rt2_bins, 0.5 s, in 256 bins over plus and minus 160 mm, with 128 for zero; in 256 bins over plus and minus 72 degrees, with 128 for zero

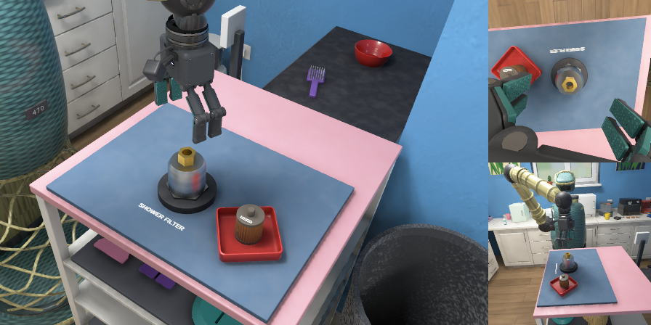R 638 -12 1053, 0 0 -100, -93 37 0, 112. Camera 1024 -532 1531, -34 67 -66, 85 52 8

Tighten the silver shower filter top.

1 128 128 128 128 128 128 1
